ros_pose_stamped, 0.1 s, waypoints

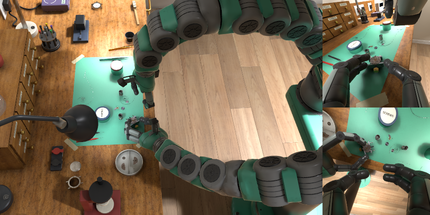R 735 -188 992, 7 -1 -100, 30 -95 3, 27, tips 0 -23 129, 12 21 131, -12 21 130. L 761 -137 923, 44 -81 -39, -90 -39 -20, 33, tips 0 26 146, 12 -21 146, -12 -28 147. Camera 789 461 1951, -10 -53 -84, -99 13 3
right_pose: {position: {x: 0.7349, y: -0.1879, z: 0.9916}, orientation: {x: 0.987, y: 0.155, z: 0.032, w: 0.011}}
right_gripper: {position: 0.0271}
right_thumb: {thumb_x: 0.0000, thumb_y: -0.0229, thumb_z: 0.1293}
right_index: {index_x: 0.0115, index_y: 0.0214, index_z: 0.1310}
right_middle: {middle_x: -0.0115, middle_y: 0.0212, middle_z: 0.1303}
left_pose: {position: {x: 0.7614, y: -0.1369, z: 0.9228}, orientation: {x: 0.665, y: -0.503, z: 0.503, w: 0.227}}
left_gripper: {position: 0.0334}
left_thumb: {thumb_x: 0.0000, thumb_y: 0.0259, thumb_z: 0.1458}
left_index: {index_x: 0.0115, index_y: -0.0214, index_z: 0.1458}
left_middle: {middle_x: -0.0115, middle_y: -0.0278, middle_z: 0.1471}

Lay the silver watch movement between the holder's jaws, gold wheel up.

right_pose: {position: {x: 0.7295, y: -0.1945, z: 1.0006}, orientation: {x: 0.987, y: 0.155, z: 0.028, w: 0.011}}
right_gripper: {position: 0.0273}
right_thumb: {thumb_x: 0.0000, thumb_y: -0.0225, thumb_z: 0.1293}
right_index: {index_x: 0.0115, index_y: 0.0215, index_z: 0.1309}
right_middle: {middle_x: -0.0115, middle_y: 0.0213, middle_z: 0.1302}
left_pose: {position: {x: 0.7569, y: -0.1275, z: 0.9338}, orientation: {x: 0.665, y: -0.503, z: 0.503, w: 0.227}}
left_gripper: {position: 0.0437}
left_thumb: {thumb_x: 0.0000, thumb_y: 0.0329, thumb_z: 0.1458}
left_index: {index_x: 0.0115, index_y: -0.0304, index_z: 0.1468}
left_middle: {middle_x: -0.0115, middle_y: -0.0348, middle_z: 0.1471}
